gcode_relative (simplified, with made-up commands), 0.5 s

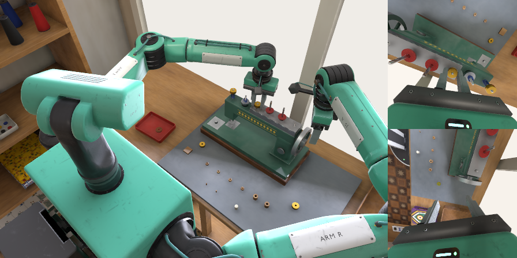R 625 -217 334, 0 0 -100, 91 40 0, 68. L 682 24 259, 0 0 -100, -28 96 0, 23. Base. Camera -33 -382 1068, 44 47 -76, 68 -73 -6

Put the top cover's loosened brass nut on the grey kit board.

T2 G91 G1 X-0.1 Y0.4 Z0.2 A-0.1 B-0.4 C59.5 S0.0
